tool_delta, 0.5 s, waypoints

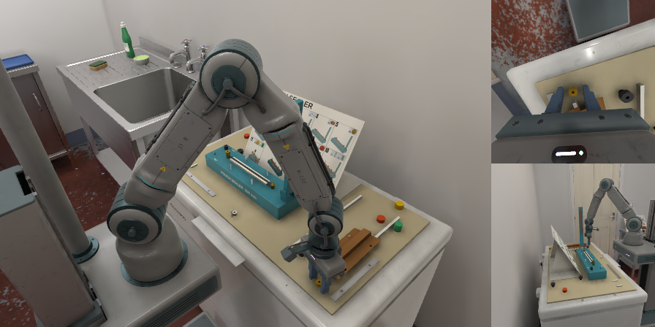R 136 738 516, 0 100 -1, -44 0 90, 37. Base. Camera 764, -4 58 81, 100 6 0

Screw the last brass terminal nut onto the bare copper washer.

R500501496499500499471 B500500500
